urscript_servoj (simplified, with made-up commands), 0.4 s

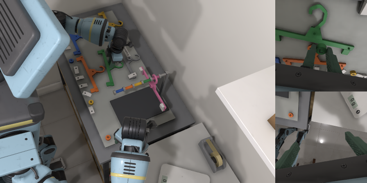R joints 91 64 -62 124 94 -106 34, 376 -301 1080, 0 1 -100, 43 -91 -1, 110. L joints 79 29 -73 66 73 -96 26, 526 246 855, -23 5 -97, -16 -99 -1, 24. Torso joints 487. Base. Camera 188 -583 2072, 28 43 -86, 90 -42 8
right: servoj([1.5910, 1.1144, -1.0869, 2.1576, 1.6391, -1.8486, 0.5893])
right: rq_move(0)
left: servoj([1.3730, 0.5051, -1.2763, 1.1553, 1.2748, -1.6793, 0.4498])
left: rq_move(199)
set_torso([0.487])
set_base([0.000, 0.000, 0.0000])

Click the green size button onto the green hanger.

left: servoj([1.4100, 0.4750, -1.3053, 1.0305, 1.2683, -1.6853, 0.2199])
left: rq_move(255)
